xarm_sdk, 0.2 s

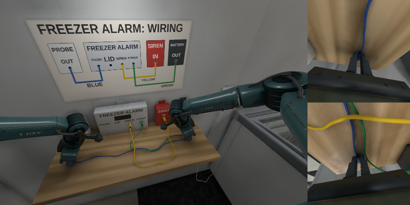R 470 -277 20, 2 -40 -92, 100 3 1, 11. L 462 251 18, -1 40 -91, -100 0 1, 11. Base. Camera 117 -20 495, 81 -19 -56, -22 -97 0
right.set_servo_cartesian([469.8, -277.3, 19.9, 179.6, 23.6, 91.9])
right.set_gripper_position(82)
left.set_servo_cartesian([461.8, 251.3, 17.7, 179.4, 23.8, -90.0])
left.set_gripper_position(83)
base.move(0.0, 0.0, 0.0)

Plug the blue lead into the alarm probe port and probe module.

right.set_servo_cartesian([448.0, -264.5, 48.0, 179.4, 23.7, 95.7])
right.set_gripper_position(4)
left.set_servo_cartesian([447.4, 251.0, 44.4, 179.5, 23.9, -93.8])
left.set_gripper_position(0)
